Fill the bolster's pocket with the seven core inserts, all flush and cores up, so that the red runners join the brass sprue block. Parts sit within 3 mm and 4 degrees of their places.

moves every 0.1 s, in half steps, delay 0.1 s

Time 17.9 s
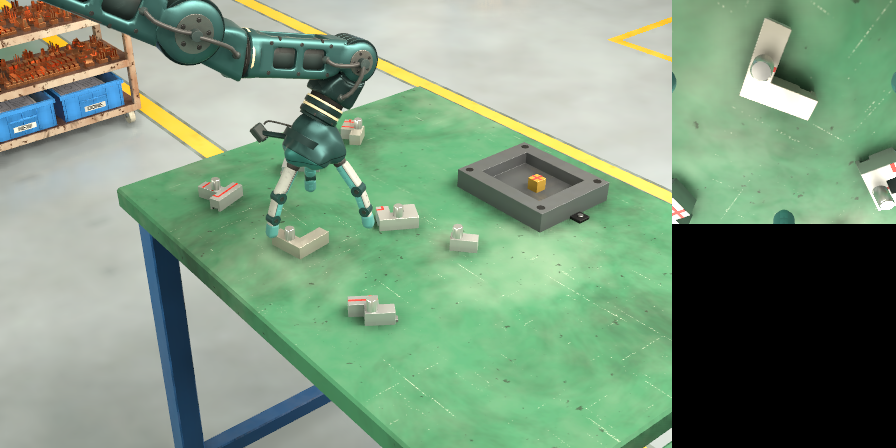C532 R489683555500600500578500562148t500416653i573542653m427542653e449601538

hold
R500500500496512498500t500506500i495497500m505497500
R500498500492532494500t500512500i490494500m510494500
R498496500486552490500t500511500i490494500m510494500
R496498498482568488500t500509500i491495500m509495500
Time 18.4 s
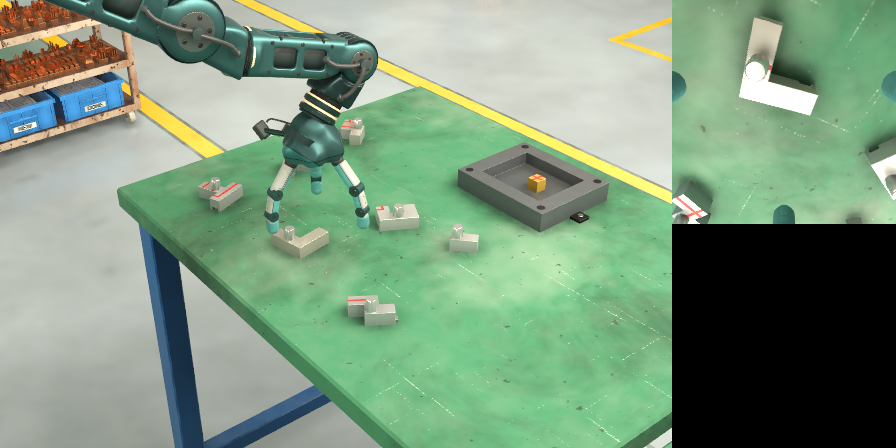C532 R489683555503600495587500549134t500425653i565538653m435538653e449601538

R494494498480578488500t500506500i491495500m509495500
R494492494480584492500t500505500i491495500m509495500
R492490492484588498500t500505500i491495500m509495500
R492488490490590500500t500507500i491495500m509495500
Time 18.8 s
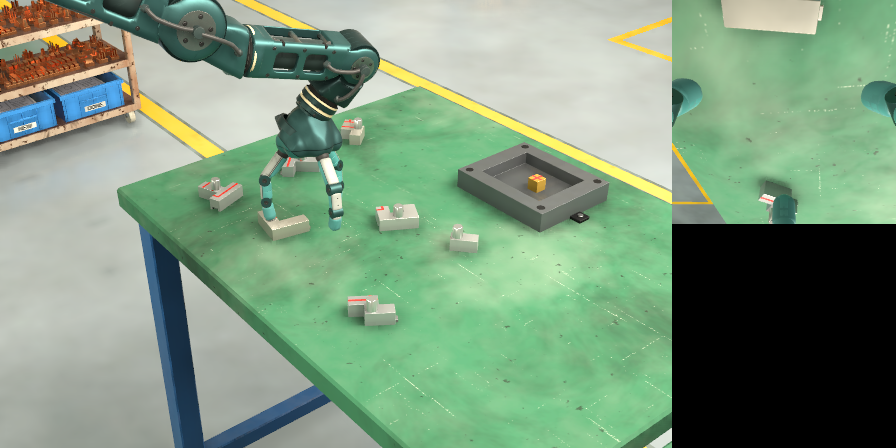C532 R488682554502598478600496492112t500433653i555532653m445532653e450600538

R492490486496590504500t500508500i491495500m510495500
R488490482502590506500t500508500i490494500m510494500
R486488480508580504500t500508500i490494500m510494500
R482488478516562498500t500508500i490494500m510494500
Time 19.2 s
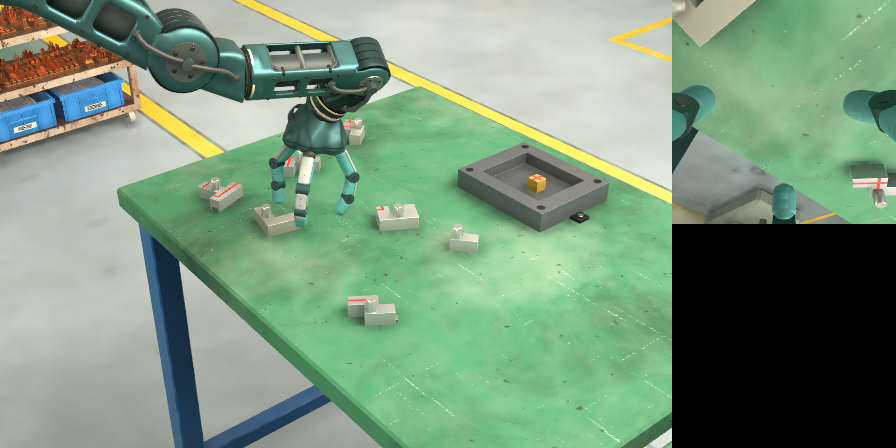C532 R486679551484597481573499431089t500442653i544525653m456525653e448607529

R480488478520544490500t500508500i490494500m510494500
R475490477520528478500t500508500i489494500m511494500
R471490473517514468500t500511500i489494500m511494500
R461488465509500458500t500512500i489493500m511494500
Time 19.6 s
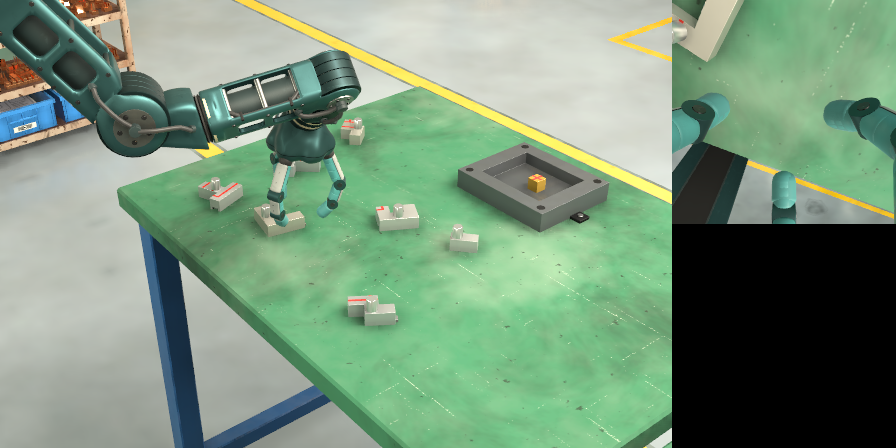C532 R481677547493600500550504413064t500452653i532518653m468518653e433623517

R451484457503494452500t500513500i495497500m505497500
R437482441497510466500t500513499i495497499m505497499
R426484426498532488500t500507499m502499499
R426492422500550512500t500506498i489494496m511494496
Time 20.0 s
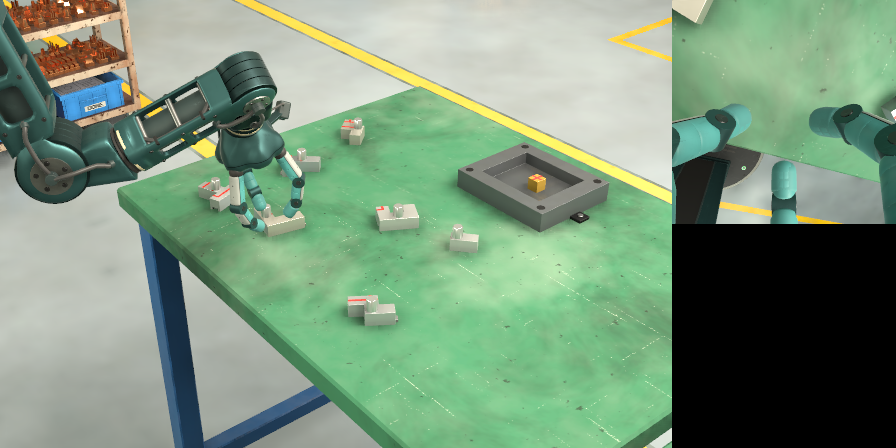C532 R470673536520598502544493410041t500468653i524514653m476514653e408635509

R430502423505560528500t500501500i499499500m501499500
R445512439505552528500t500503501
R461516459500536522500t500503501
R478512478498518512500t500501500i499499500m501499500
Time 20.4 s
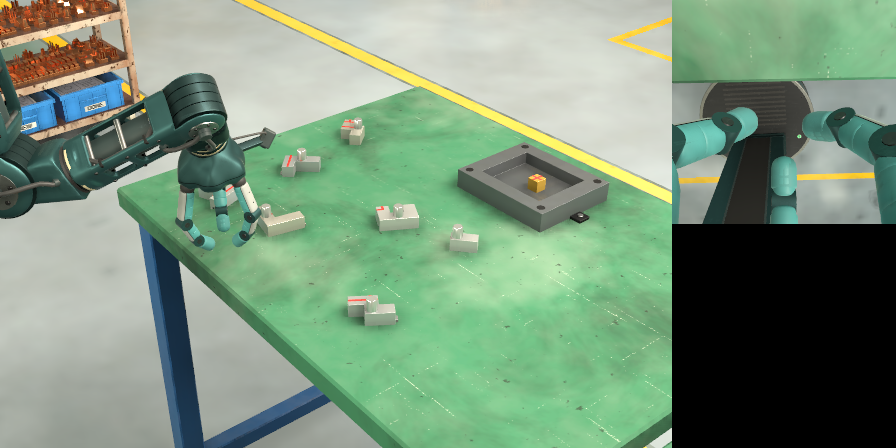C532 R456674522503600501507501400034t500471652i521512652m479512652e394638505

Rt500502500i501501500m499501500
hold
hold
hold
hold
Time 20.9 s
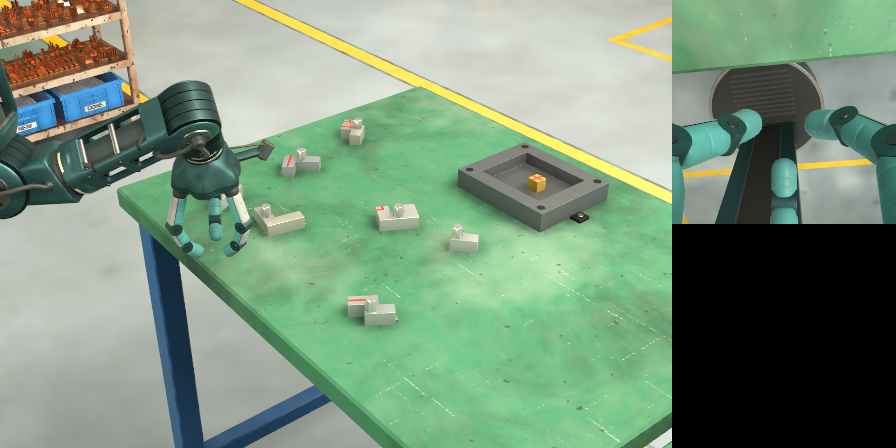C532 R454674520500600500503500400035t500474653i522513652m478513652e392638505

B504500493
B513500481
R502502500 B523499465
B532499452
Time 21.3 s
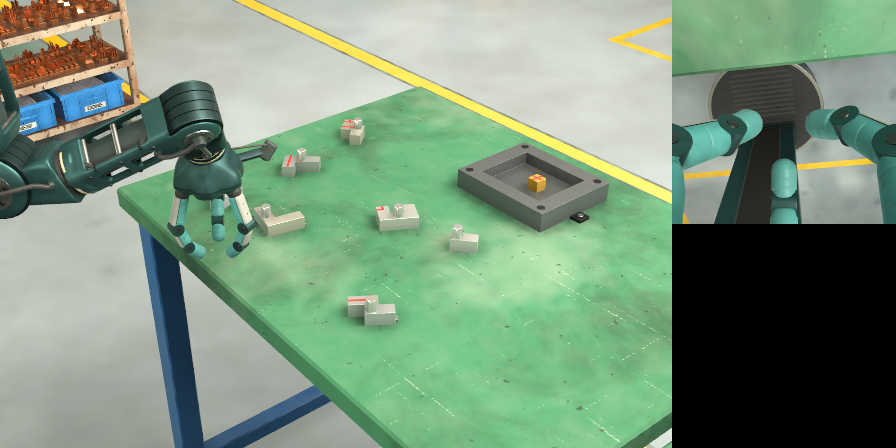C532 R456674519501600500500500400035t500474653i522513652m478513652e394638506

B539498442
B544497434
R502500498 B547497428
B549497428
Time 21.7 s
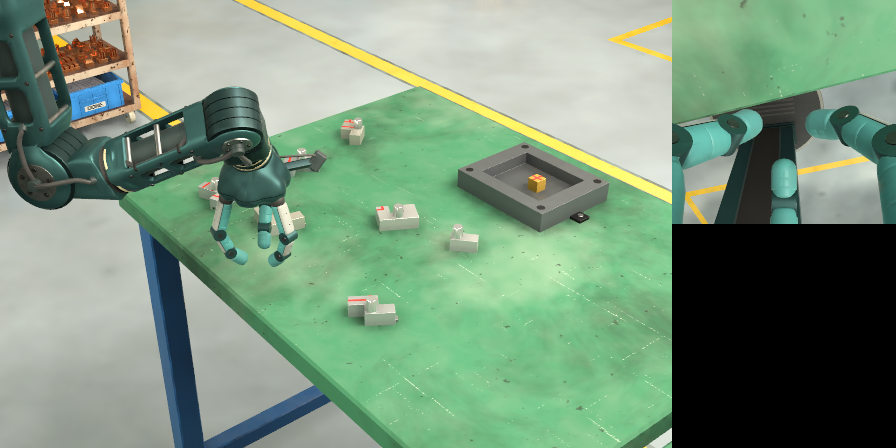C532 R474675514500600500483500401035t500474653i522513652m478513652e410638510

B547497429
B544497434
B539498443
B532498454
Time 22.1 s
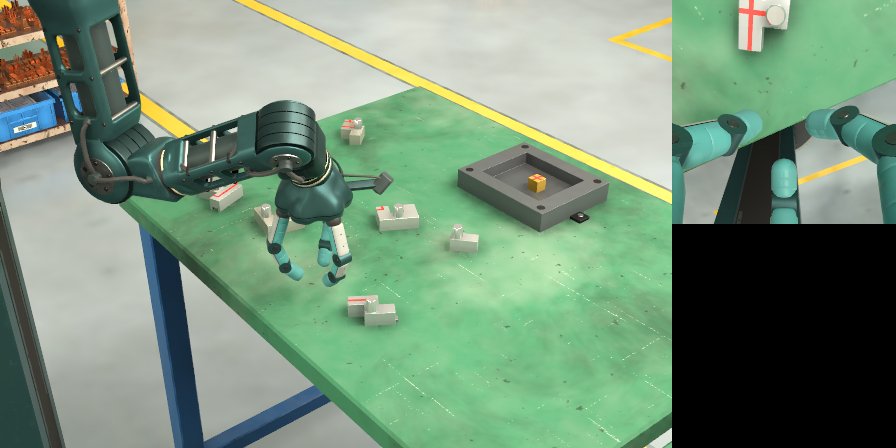C532 R493675502500600500463500407035t500474653i522513652m478513652e430638513

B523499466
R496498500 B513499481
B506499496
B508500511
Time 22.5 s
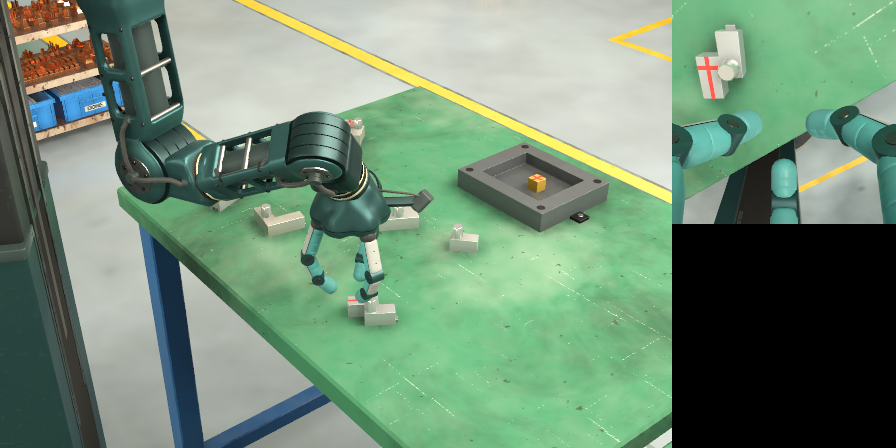C532 R503675495500600500453500412035t500474653i522513652m478513652e441638512

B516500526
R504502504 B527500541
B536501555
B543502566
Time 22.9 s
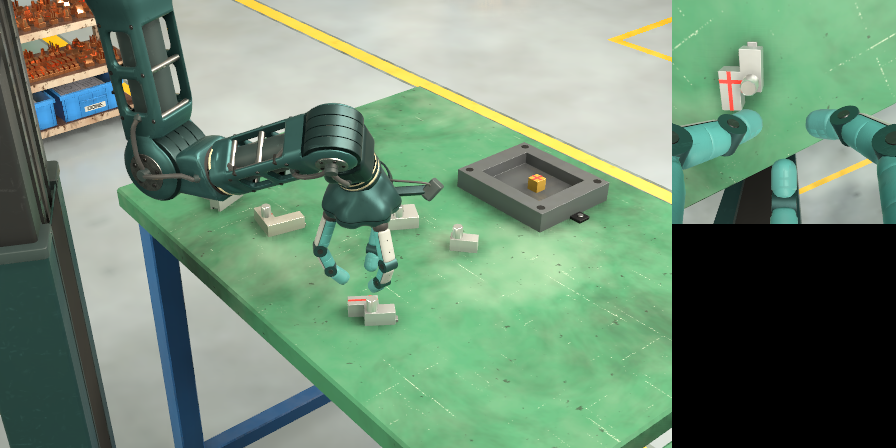C532 R508674501501600500459500409035t500474653i522513652m478513652e447638515

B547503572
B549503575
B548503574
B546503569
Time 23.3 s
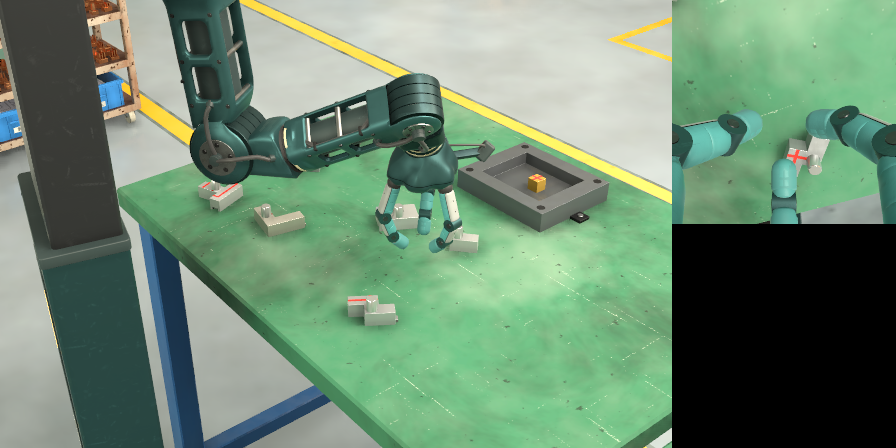C532 R529675526500600500478500402035t500474653i522513652m478513652e465638526

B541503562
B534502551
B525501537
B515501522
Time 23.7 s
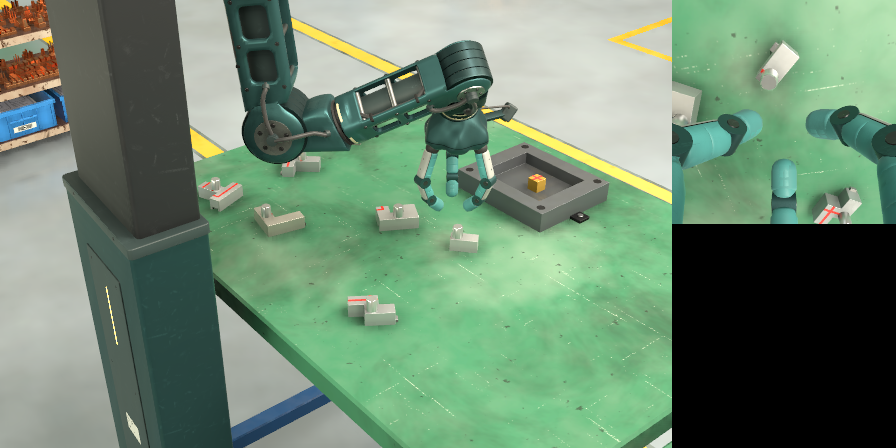C532 R542675551500600500496500400035t500474653i522513652m478513652e479638539

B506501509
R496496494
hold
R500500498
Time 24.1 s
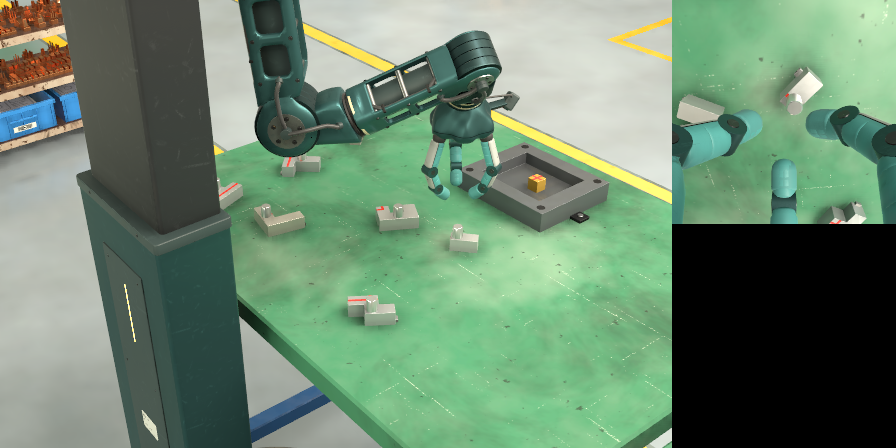C532 R544675557500600500501500400035t500474653i522513652m478513652e482638543

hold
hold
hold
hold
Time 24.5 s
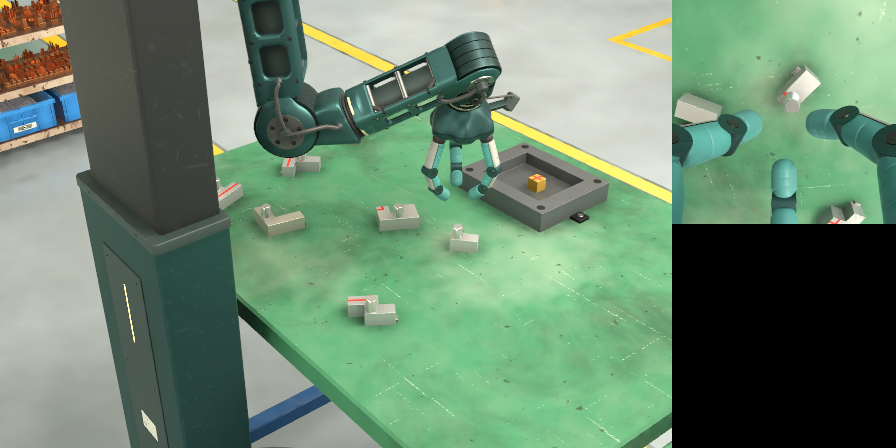C532 R544675556500600500500500400035t500474653i522513652m478513652e481638542

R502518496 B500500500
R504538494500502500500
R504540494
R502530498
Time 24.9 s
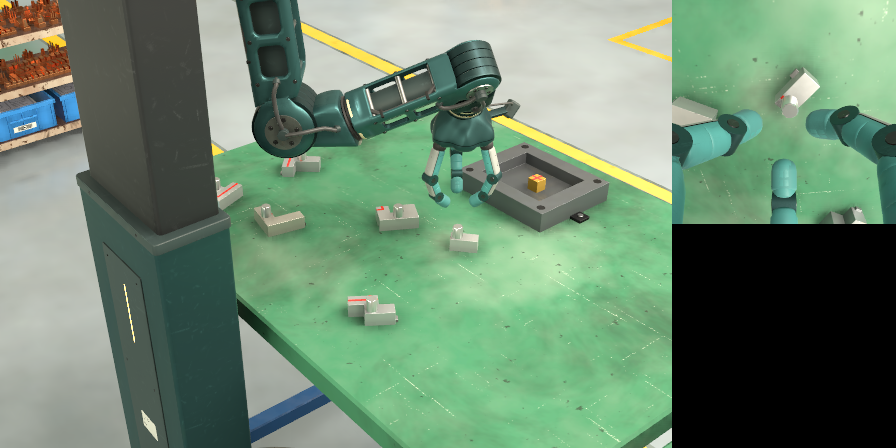C532 R544679556500600500500500400035t500474653i522513652m478513652e481638542

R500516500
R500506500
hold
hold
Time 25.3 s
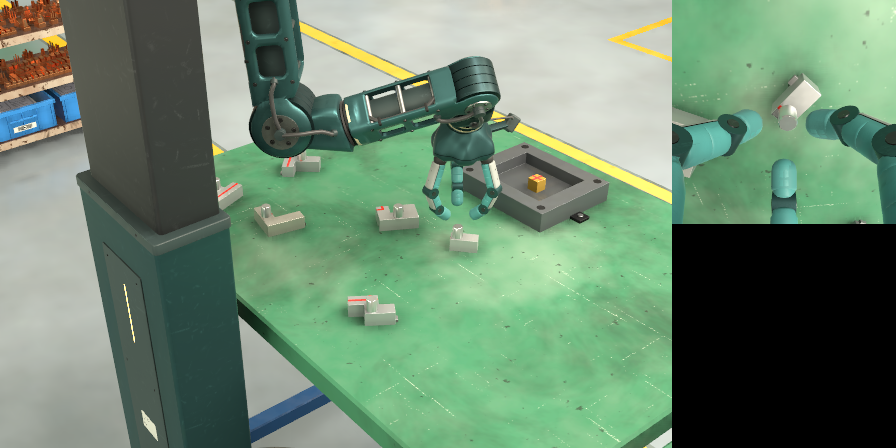C532 R545683555500600500500500400035t500474653i522513652m478513652e480638543

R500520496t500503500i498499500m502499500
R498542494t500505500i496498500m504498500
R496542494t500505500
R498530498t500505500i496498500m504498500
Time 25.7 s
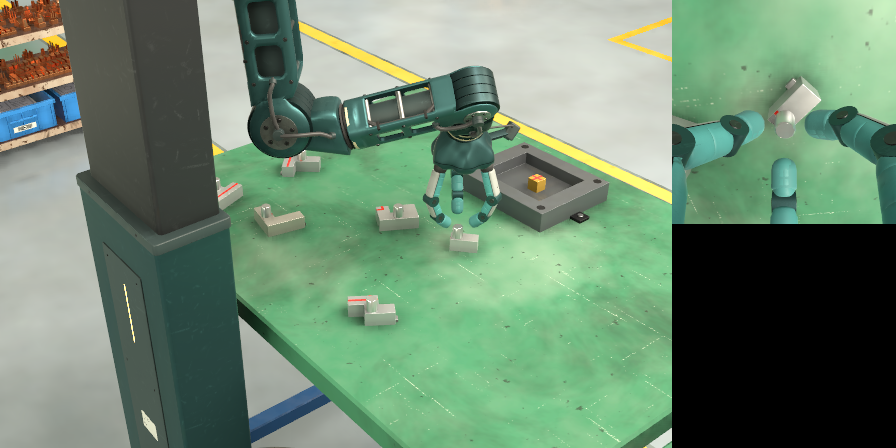C532 R545687555500600500500500400031t500477653i521512652m479512652e479638543

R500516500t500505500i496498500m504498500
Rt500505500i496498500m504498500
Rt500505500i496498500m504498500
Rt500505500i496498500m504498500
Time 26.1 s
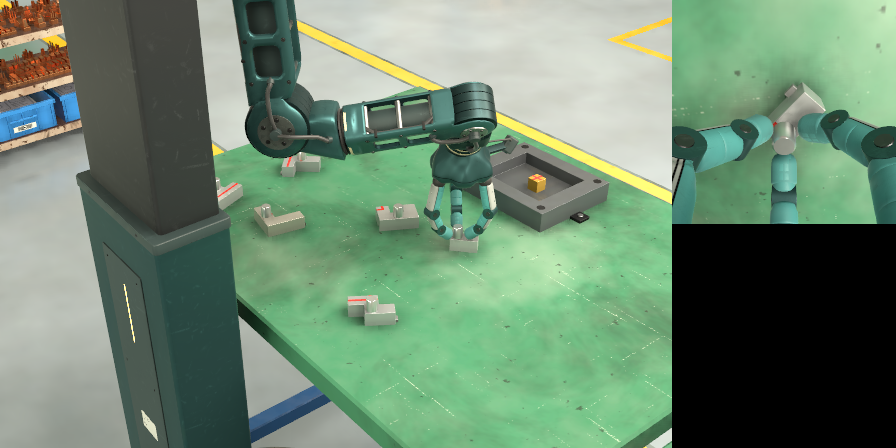C532 R544692554500600500500500400020t500483653i517510652m483510652e479638543

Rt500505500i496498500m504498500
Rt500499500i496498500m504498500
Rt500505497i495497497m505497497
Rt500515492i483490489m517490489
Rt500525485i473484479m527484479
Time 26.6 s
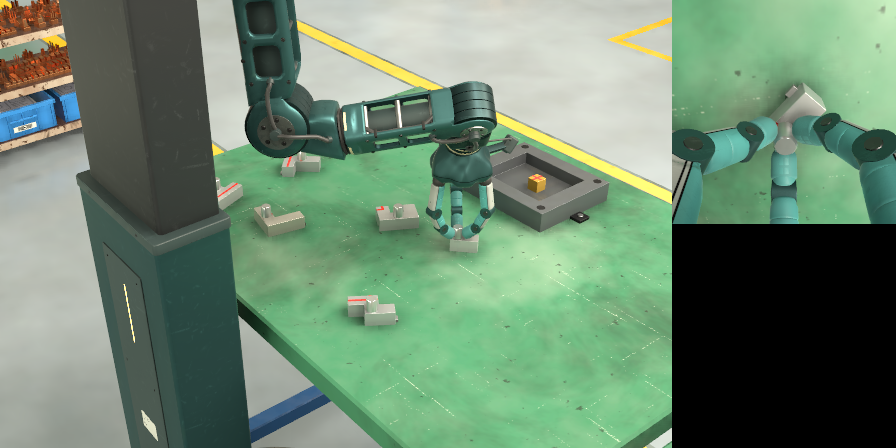C532 R544691554500600500500500400013t500486653i513508653m487508653e479638543

Rt500526484i470482476m530482476
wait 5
R500498500
hold
hold
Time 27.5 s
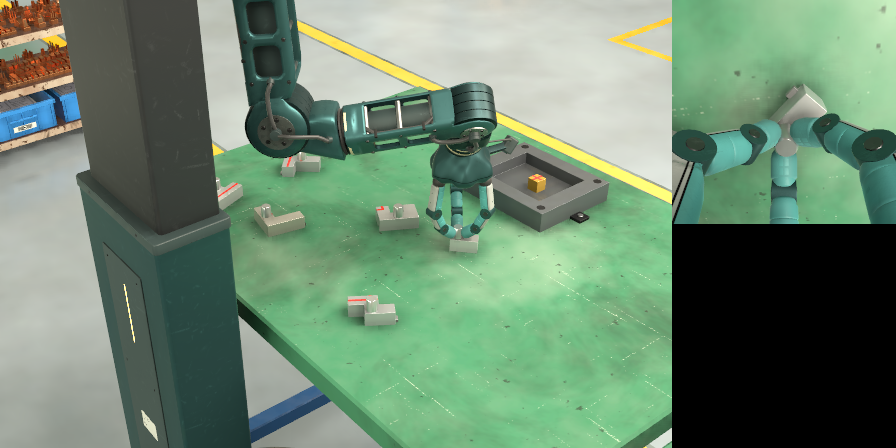C532 R544692554500600500500500400009t500489652i512507651m488507651e479638543

R500468500
R506438504500496498500
R529434523498476490500
R551448545494452480500
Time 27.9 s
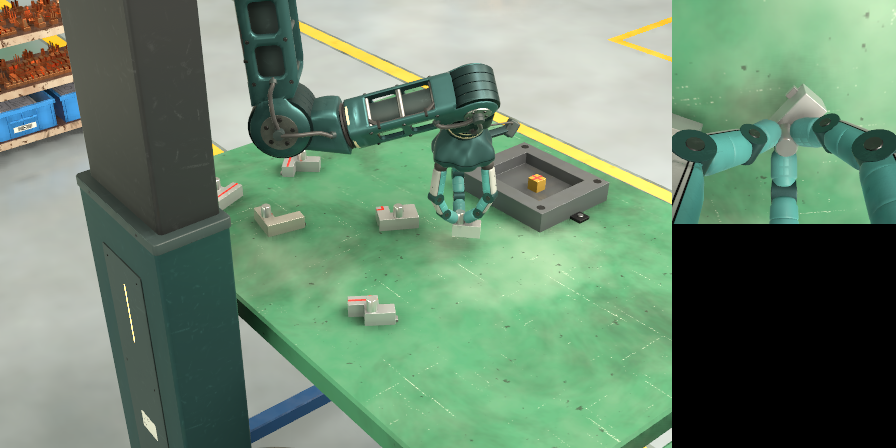C532 R546683555502600500503500400009t500489652i512507651m488507651e480638542

R559464555491440470500
R555478557489436464500
R549486553485434462500
R541490549483434462500
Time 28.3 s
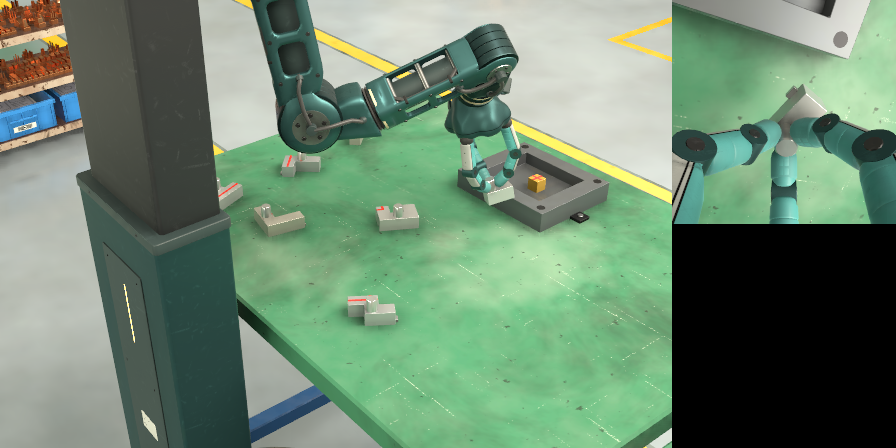C532 R559677567526597498545486412009t500489652i512507651m488507651e488637544

R535492545483434464500
R533492543481432464500
R531492541479430466500
R529494539477430468500
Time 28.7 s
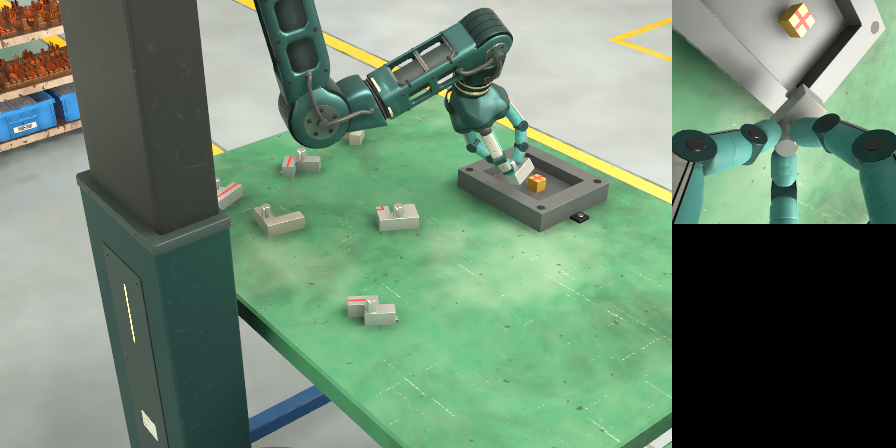C532 R567675577550586505575459447009t500489652i512507651m488507651e490637547

R527494537475428471500
R525494537473428475500
R523494536471428477500
R521496534472428481500
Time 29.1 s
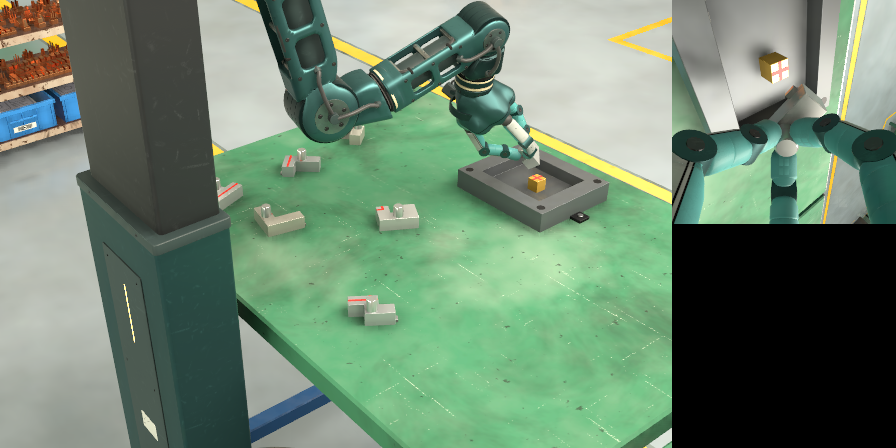C532 R573673586561577520578438500009t500489652i512507651m488507651e493636550

R519496534468428485500
R519494534466430487500
R519494534464430493500
R517494534464430497500
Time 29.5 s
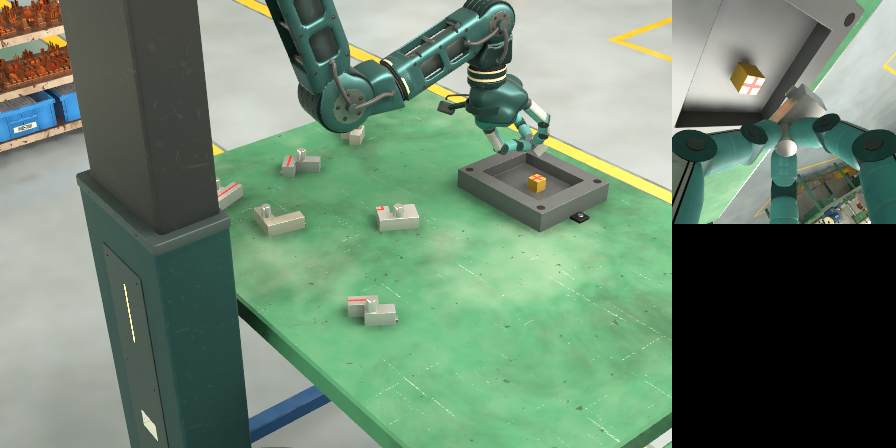C532 R577673593555577533556437553009t500489652i512507651m488507651e498634554

R517494534462430501500
R515496534460430505500
R513494534460430507500
R511494534460430511500
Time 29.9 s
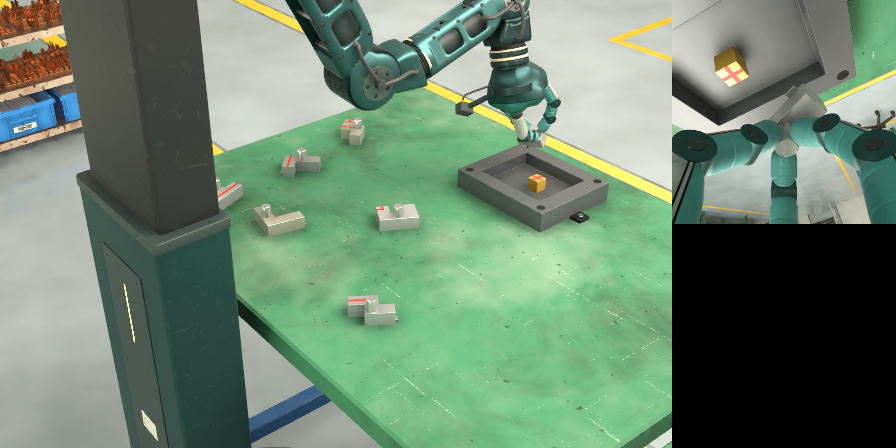C532 R581672601535588533518459589009t500489652i512507651m488507651e508630562

R509496534460432513500
R509498532462432513500
R507498532464430513500
R505500532466428513500
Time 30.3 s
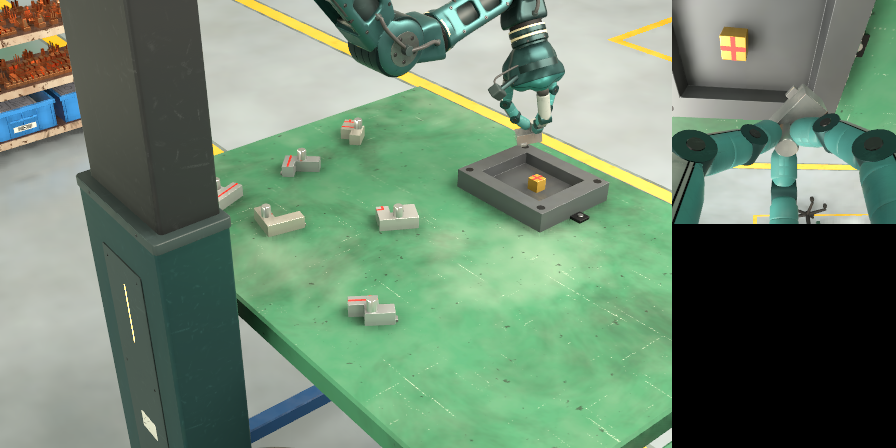C532 R582672607512598518471486595009t500489652i512507651m488507651e517622573

R501510530470426513500
R497520528476430511500t500523486i470483476
R496532518486456504500
R498538506496482500500
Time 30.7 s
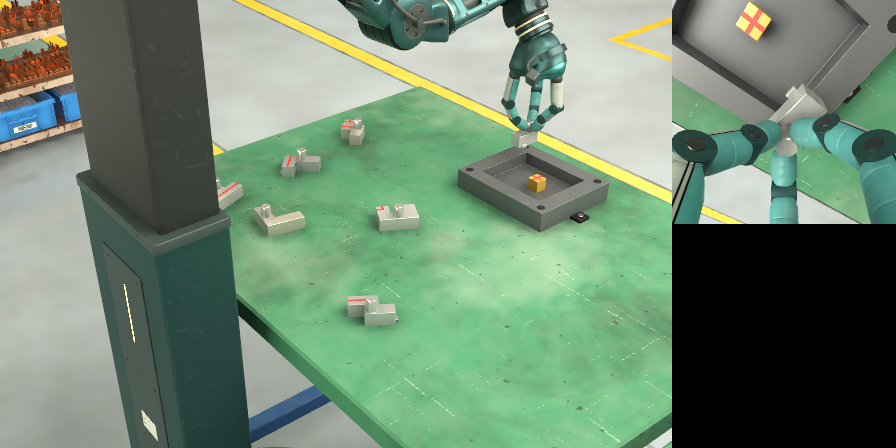C532 R582676613499600500428499569009t500489652i512507651m488507651e520615581

R498526498
R500508498
hold
hold
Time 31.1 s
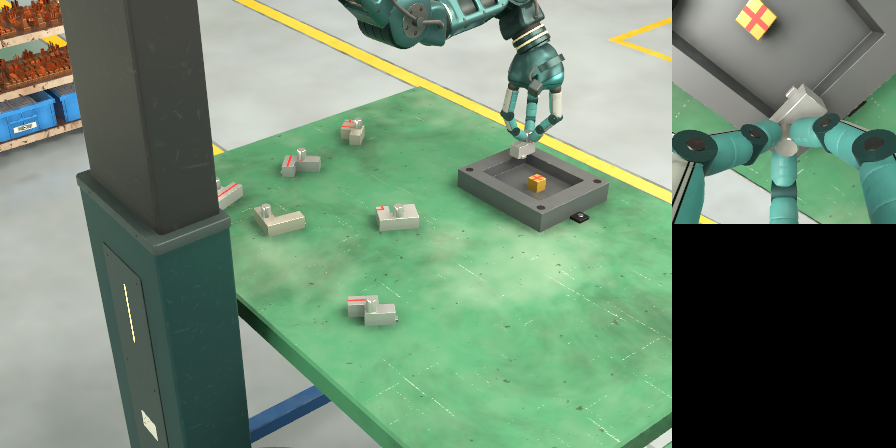C532 R582680613499600499425500566009t500489652i512507651m488507651e520614582

hold
R500502502500502500500
R500506502500504500500
R500508500
R500508500
